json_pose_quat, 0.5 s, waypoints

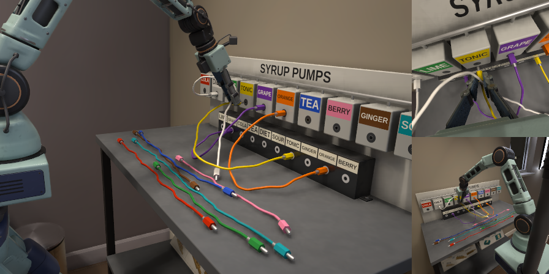R 680 92 1035, 53 0 -85, -1 -100 0, 15. Base. Camera 47 -869 1221, 47 84 -27, 88 -48 2
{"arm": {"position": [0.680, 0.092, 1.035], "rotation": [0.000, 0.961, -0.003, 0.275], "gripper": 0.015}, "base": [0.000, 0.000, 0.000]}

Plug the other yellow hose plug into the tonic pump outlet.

{"arm": {"position": [0.694, 0.092, 1.034], "rotation": [0.000, 0.960, -0.003, 0.279], "gripper": 0.000}}
